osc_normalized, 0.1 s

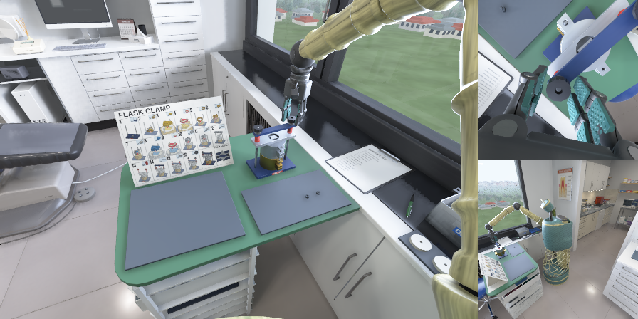R 871 -285 231, 0 0 -100, 68 74 0, 44. Base. Head -5 40. Camera 135 -8 653, 76 -7 -64, -9 -100 0

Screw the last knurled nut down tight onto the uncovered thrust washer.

[0.000, 0.000, 0.000, -0.001, -0.001, 0.328, 0.22, 0.000, 0.000, 0.000, 0.000, 0.000]
